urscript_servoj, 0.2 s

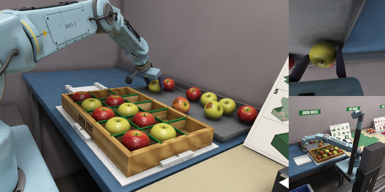R joints -39 71 -12 45 -14 41 15, 735 426 45, 51 11 -85, -24 97 -2, 72. Torso joints 486. Base. Camera 106 -357 299, 58 75 -30, 80 -59 8
servoj([-0.6846, 1.2398, -0.2108, 0.7916, -0.2417, 0.7129, 0.2685])
rq_move(0)
set_torso([0.486])
set_base([0.000, 0.000, 0.0000])

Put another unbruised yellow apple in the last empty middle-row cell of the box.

servoj([-0.6845, 1.2412, -0.2109, 0.7907, -0.2415, 0.7120, 0.2689])
rq_move(35)
set_base([0.000, 0.000, -0.0001])
